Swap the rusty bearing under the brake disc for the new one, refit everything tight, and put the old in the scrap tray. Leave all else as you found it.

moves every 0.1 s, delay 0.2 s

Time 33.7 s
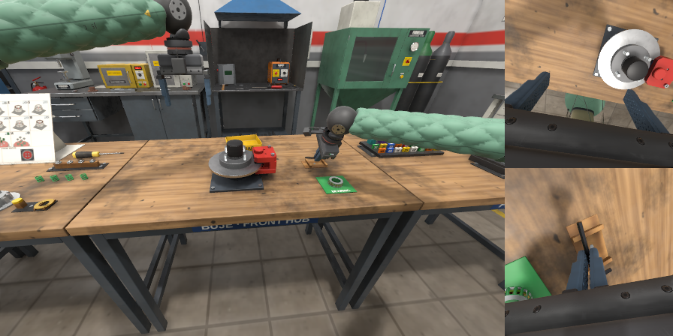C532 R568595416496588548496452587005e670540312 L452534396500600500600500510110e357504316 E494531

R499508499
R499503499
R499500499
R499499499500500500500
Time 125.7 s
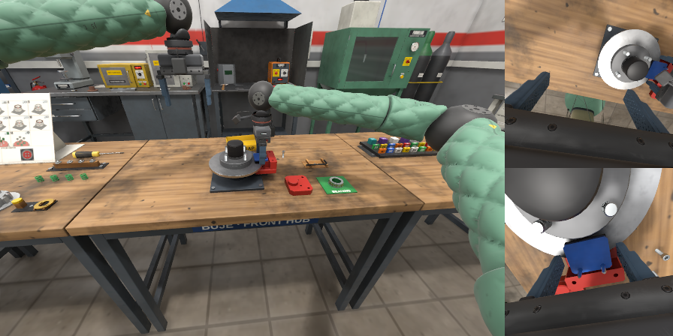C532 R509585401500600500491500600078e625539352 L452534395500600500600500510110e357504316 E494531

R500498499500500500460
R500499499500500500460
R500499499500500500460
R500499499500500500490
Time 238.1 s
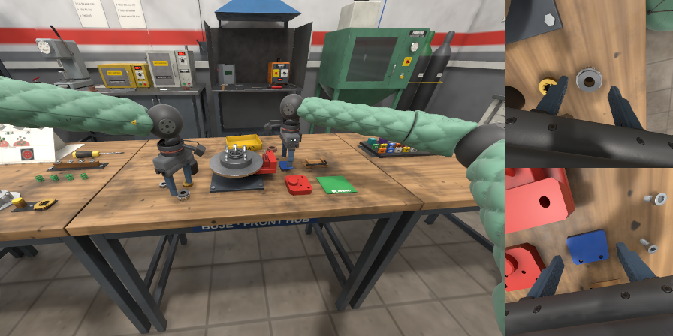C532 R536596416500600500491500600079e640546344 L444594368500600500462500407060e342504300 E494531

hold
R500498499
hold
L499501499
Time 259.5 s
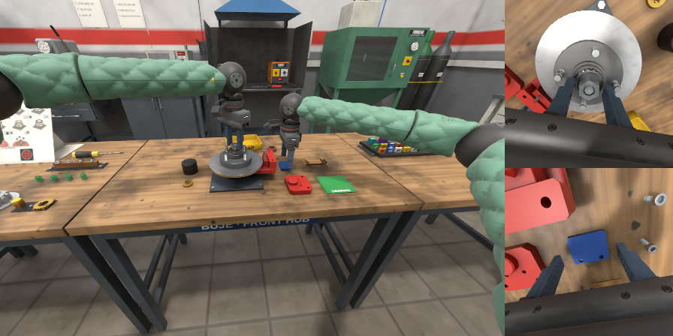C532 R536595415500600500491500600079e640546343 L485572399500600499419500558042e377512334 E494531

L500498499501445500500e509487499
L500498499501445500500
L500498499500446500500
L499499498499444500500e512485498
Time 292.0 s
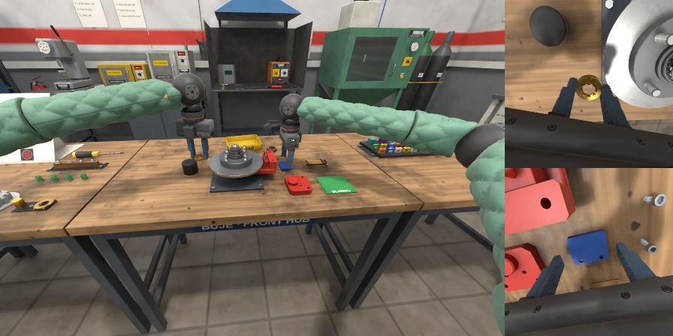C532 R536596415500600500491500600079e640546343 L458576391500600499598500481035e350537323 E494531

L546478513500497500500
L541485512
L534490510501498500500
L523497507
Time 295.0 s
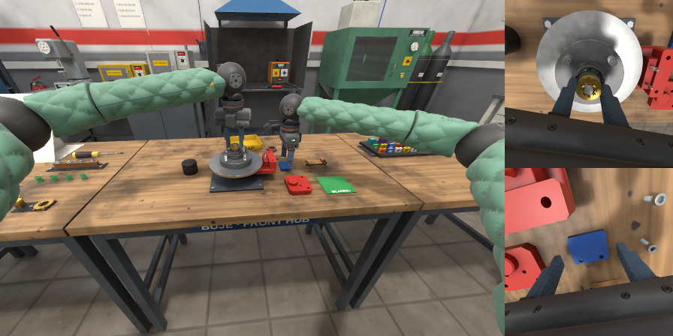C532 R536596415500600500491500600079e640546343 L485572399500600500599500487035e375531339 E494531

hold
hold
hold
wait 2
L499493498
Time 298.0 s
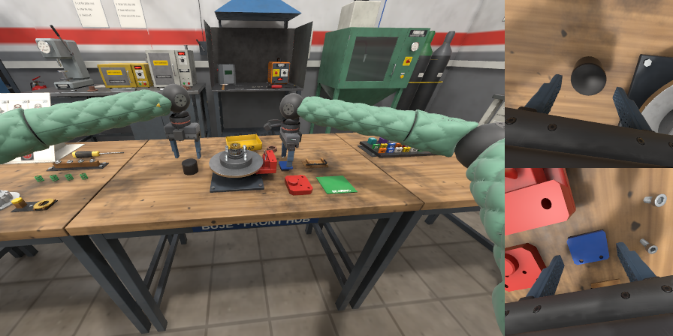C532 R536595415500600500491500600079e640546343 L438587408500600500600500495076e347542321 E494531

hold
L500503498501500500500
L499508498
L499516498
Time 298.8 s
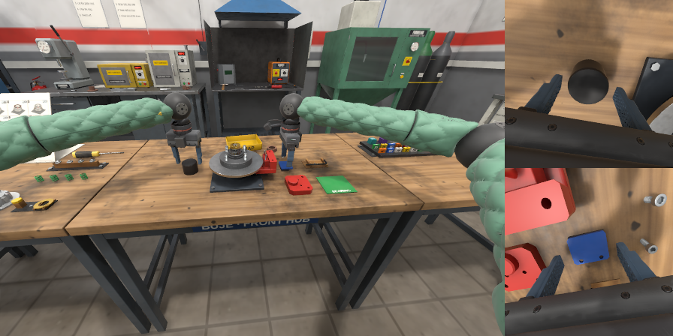C532 R536595415500600500491500600079e640546343 L438595408500600500600500495076e346545321 E494531

L500508499
L500504499
hold
hold
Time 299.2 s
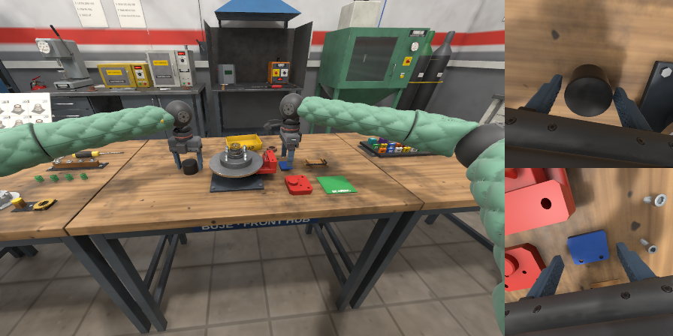C532 R536595415500600500491500600079e640546343 L438600408500600500600500494076e346548321 E494531

L500499499500500500460
L500499499500500500460
L500498499500500500460
L500498499500500500460
L500498499500500500490
L500499499500500500490
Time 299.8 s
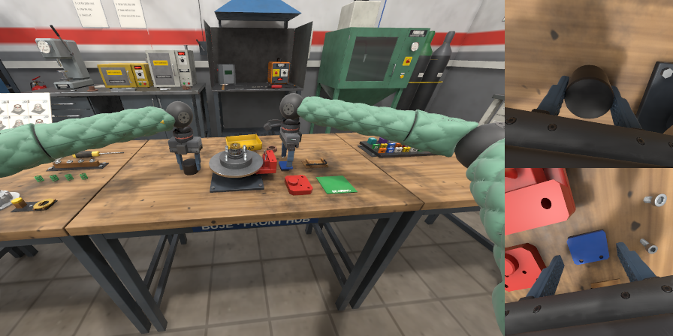C532 R536595415500600500491500600079e640546343 L438600408500600500600500494058e346548321 E494531

L500499499500500500490
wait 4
L500492499
L500486499
L500476499e505491504
L502468498e506486504
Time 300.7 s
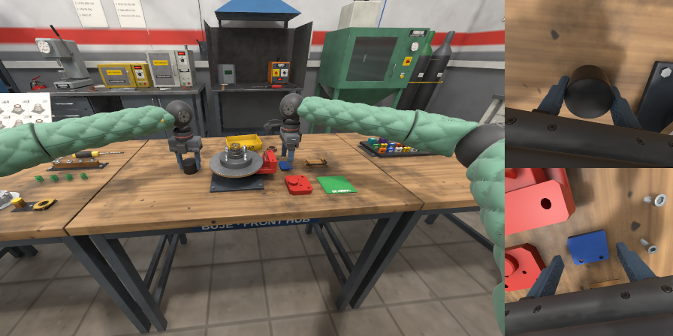C532 R536595415500600500491500600079e640546343 L438599408500600500600500494058e346548321 E494531

L510458497501499500500
L519456495500498500500
L528456494
L535459493500498500500
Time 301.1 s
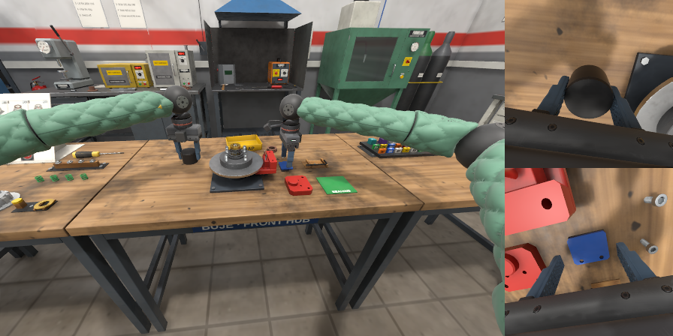C532 R536596415500600500491500600079e640546343 L441586407500600501600500495058e347542321 E494531

L539462493500498500500
L541465492500498500500e530481519
L543468491500498500500
L545471490500498500500
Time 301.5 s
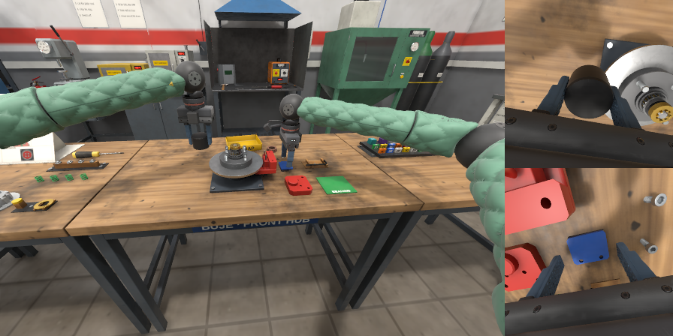C532 R536596415500600500491500600079e640546343 L456569405500600500600500498058e356534327 E494531

L546475490500498500500
L543480491500498499500
L536488493500498499500e528493515
L528496494500498499500
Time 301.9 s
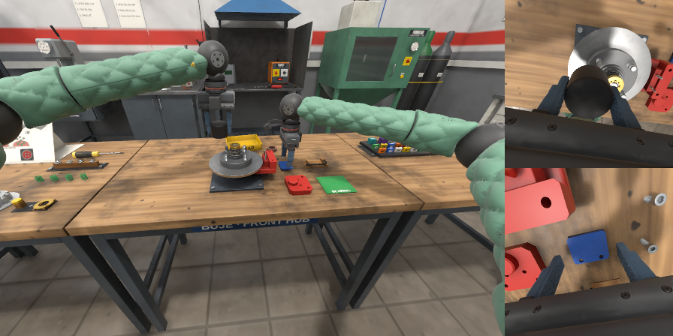C532 R536595415500600500491500600079e640546343 L475558401499600500600501501058e368525334 E494531

L517507495
L509515496
L502516498
L499512499
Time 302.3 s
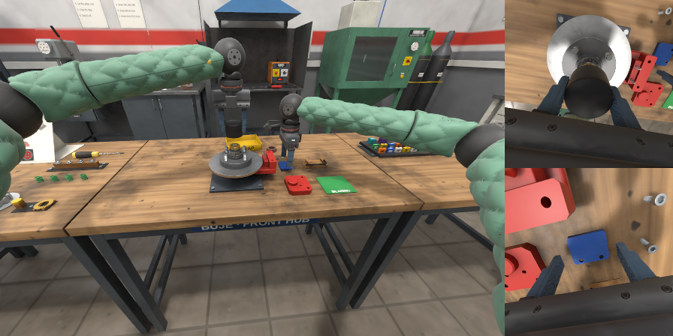C532 R536596415500600500491500600079e639546343 L485559399500600500600500503058e376523338 E494531

L499507499
hold
hold
hold
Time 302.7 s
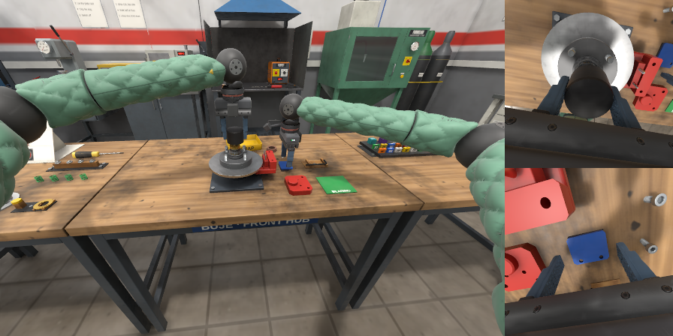C532 R536596415500600500491500600079e640546343 L486564399501600500600499503058e376526338 E494531

hold
hold
L498498499
L497498499
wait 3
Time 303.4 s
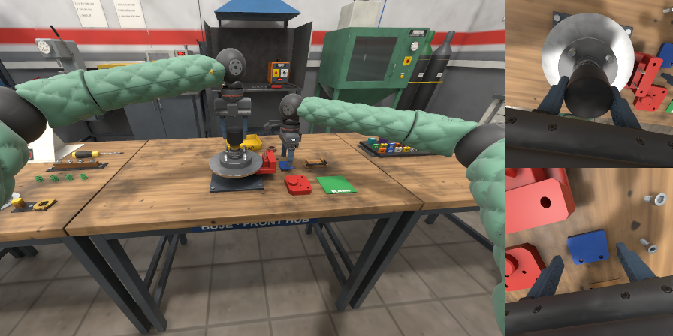C532 R536596415500600500491500600079e640546343 L485564399500600500600500503058e376526338 E494531

L499504498500500501500
L499510497
L499516498
L499518499
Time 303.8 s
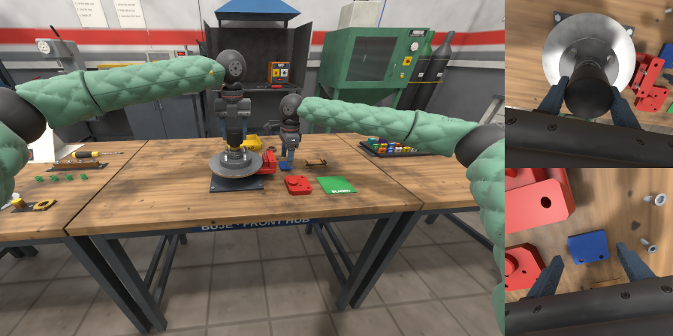C532 R536596415500600500491500600079e640546343 L485565399500600500600500503058e376526339 E494531

L499516498
L500513498
L500511499
L499509499
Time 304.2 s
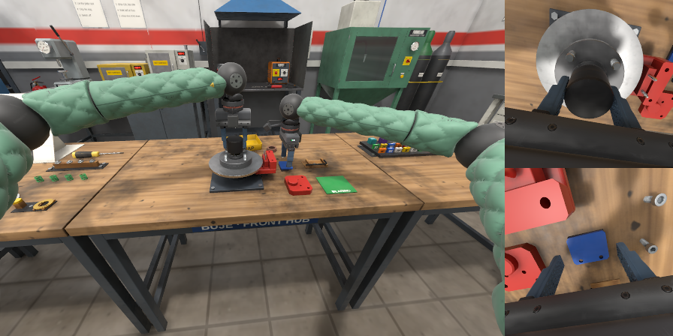C532 R536596415500600500491500600079e640546343 L485573399499600500600501503058e375530339 E494531

L499504499
hold
hold
L499503499e503502502
L499505499
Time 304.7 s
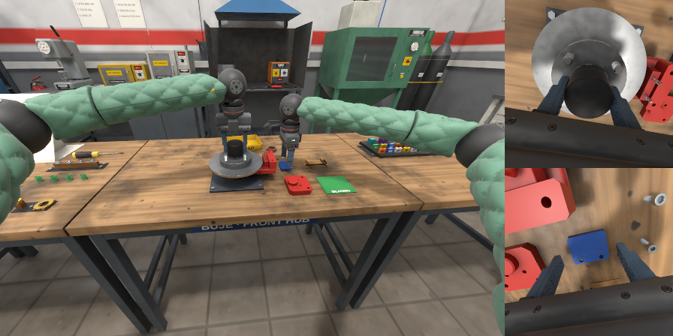C532 R536596415500600500491500600079e640546343 L485576399500600500600500503058e375533339 E494531

L499507499
L499510499
L499512499
L499513498
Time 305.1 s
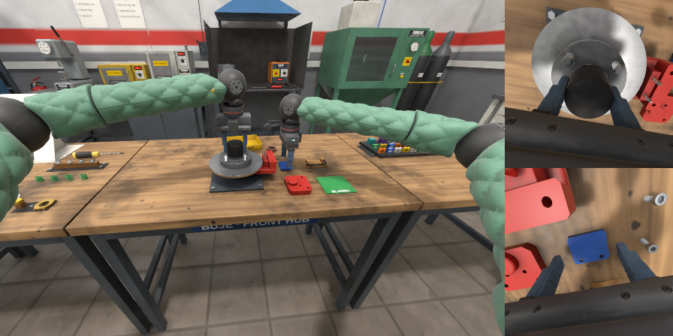C532 R536596415500600500491500600079e640546344 L485576399500600500600500503058e374532340 E494531

hold
hold
L499509498
L499505498
L499501498
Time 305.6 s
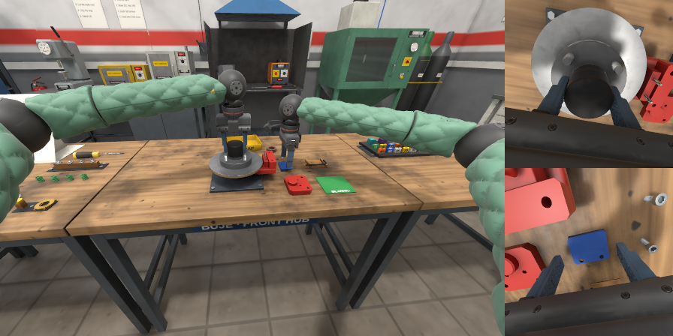C532 R536596416500600500491500600079e639547344 L485576400500600500600500503058e374532340 E494531

L499497498
L499496498
hold
hold
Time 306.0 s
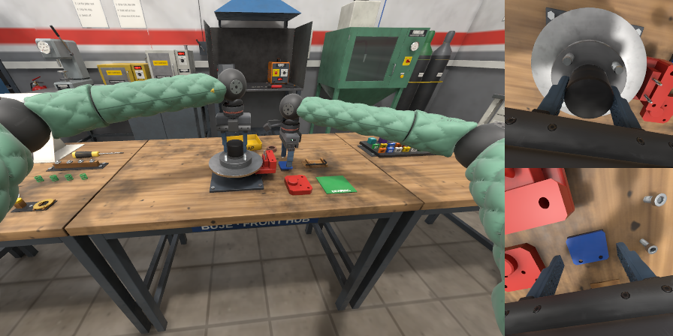C532 R536596415500600500491500600079e640546343 L485576399500600500600500503058e374532339 E494531

hold
L499496498500500500513
hold
hold
hold
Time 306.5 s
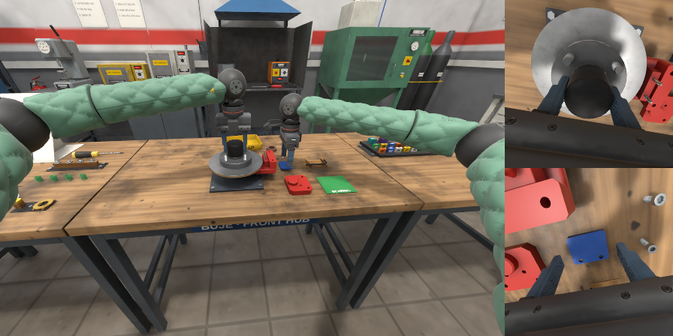C532 R536595415500600500491500600079e640546343 L485576399500600500600500503058e374532339 E494531

hold
hold
hold
hold
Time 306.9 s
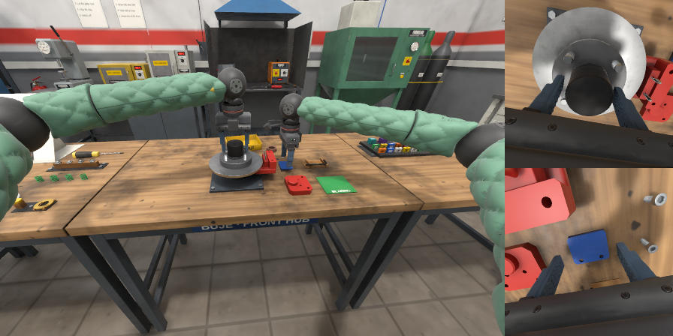C532 R536596415500600500491500600079e640546343 L485575399500600500600500503071e374531339 E494531

R499502498 L499493499
R499506498 L499485499
R499510499 L499476499
R499511499 L499470498
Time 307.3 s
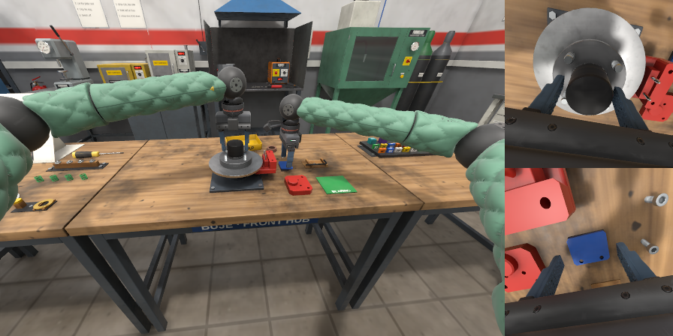C532 R536597415500600500491500600079e640547343 L485574399500600500600500503071e375531339 E494531

R499509499 L495470497
R499507499 L487473494500500500510
L474479490e484494489
R498500499500500500460 L463483485
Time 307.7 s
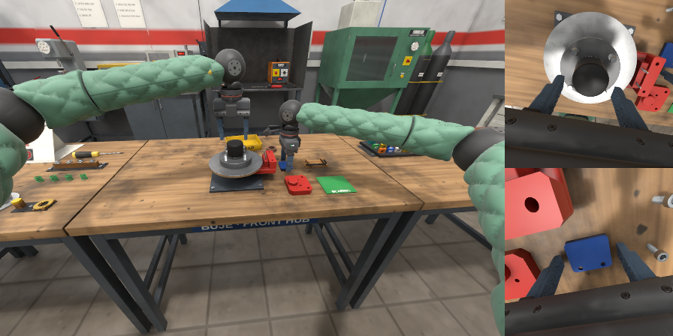C532 R536601415500600500491500600079e640549343 L484562398500600500600500503071e375526338 E494531

R499498499500500500460 L453486482
R499499499500500500460 L447489480
R499498499500500500460 L447492480e462506472
R500499499500500500490 L448494480
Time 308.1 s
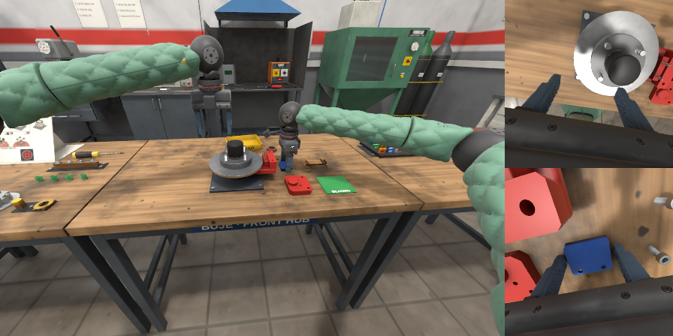C532 R536602415500600500491500600061e640550344 L468556393500600500600500503081e363524330 E494531

R500499499500500500490e496500503 L448497479
R500499499500500499490 L447498479
L447500480
L449502481e469513467
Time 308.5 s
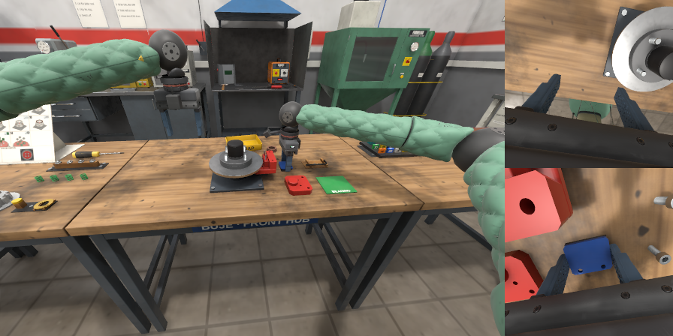C532 R536602415500600500491500600059e640549344 L446555385500600500600500503081e346526316 E494531

L455503482e474511470
L465504485e480510476
L476506490
L486507494
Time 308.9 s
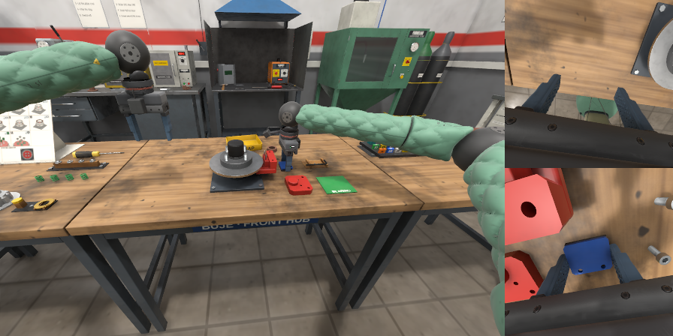C532 R536602415500600500491500600059e640549344 L426556377500600500600500503081e332531301 E494531

L494504497
hold
hold
hold
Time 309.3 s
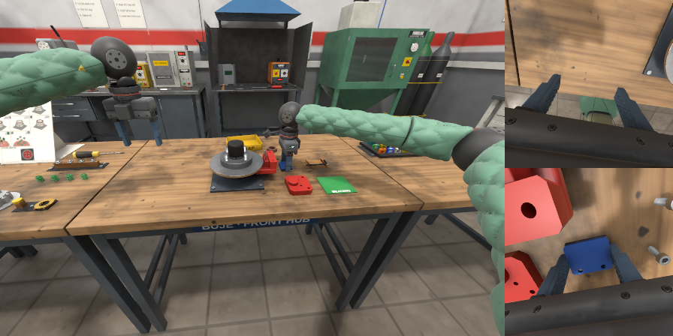C532 R536602416500600500491500600059e640549344 L420559376500600500600500503081e327533295 E494531

hold
hold
L502499499
hold
L502498499
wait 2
R500494499
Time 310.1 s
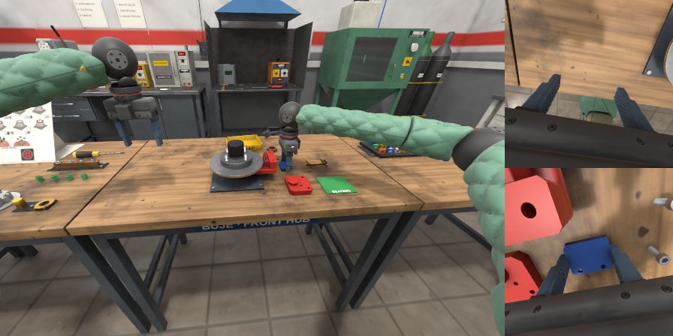C532 R536602416500600500491500600059e640549344 L421559376500600500600500503081e328533296 E494531

R500487499
R500477499
R500469498
R498459497e493484503
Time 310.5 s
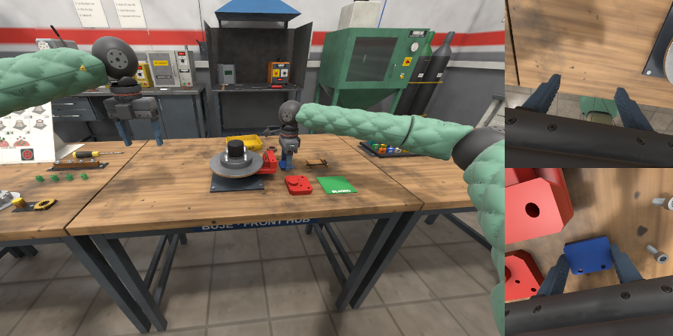C532 R536600415501600500491500600059e640548344 L421559376500600500600500503081e328533295 E494531

R495453496e491482504
R490449495e487480506
R485452492e485481507
R479455488e481481509
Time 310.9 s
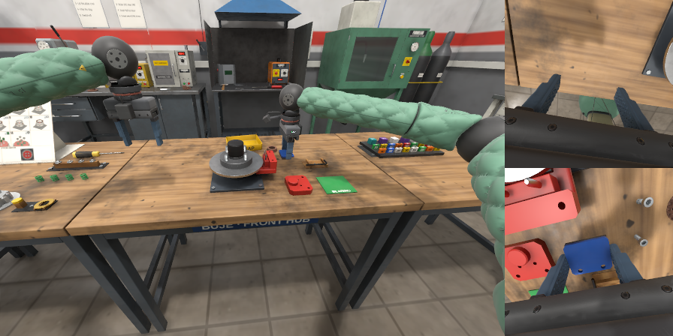C532 R535585415500600500491500600059e639541344 L421558375500600500600500503081e328533295 E494531

R473460485e479483510
R468472482e477488512
R465484481e476493513
R465498481500500501500e476499514
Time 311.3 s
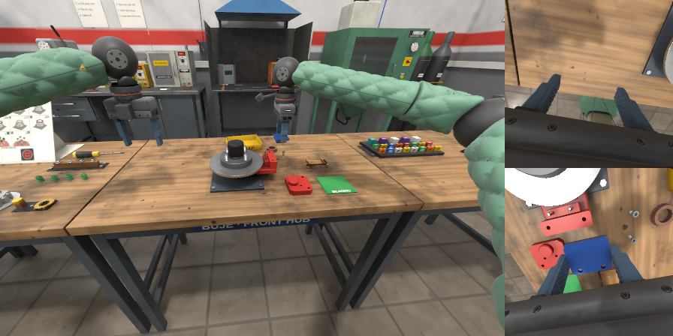C532 R526567410501600500491500600059e633532346 L421558375500600500600500503081e328533296 E494531

R469509483e479504513
R479517488
R488522492
R496518496
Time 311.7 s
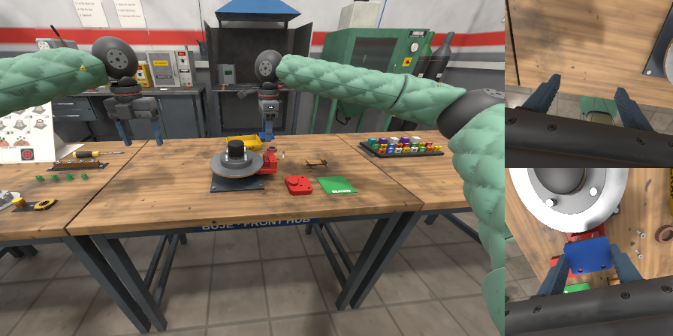C532 R512565403500600500491500600059e625530350 L421559376500600500600500503081e328533296 E494531

R500512498
R501506499 L501498499
hold
hold
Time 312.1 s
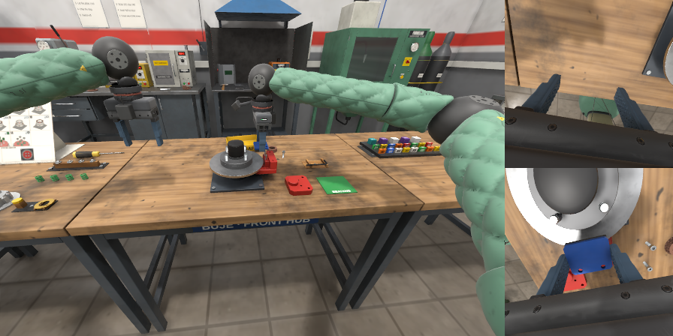C532 R508573401500600500491500600059e624534352 L421559375500600500600500503081e328533295 E494531

hold
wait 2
R502498499
hold
R502498499
